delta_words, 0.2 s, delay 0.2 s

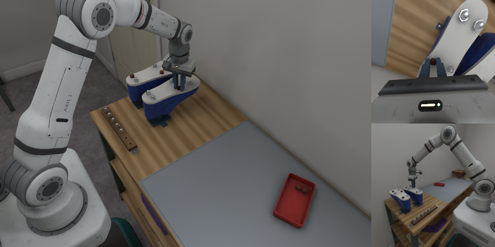R -13 655 814, 0 100 -1, -92 0 39, 16. Base. Camera 810, 1 73 69, 100 -2 0

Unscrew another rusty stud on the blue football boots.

R away 2 ccw 51 close 16 B500500500
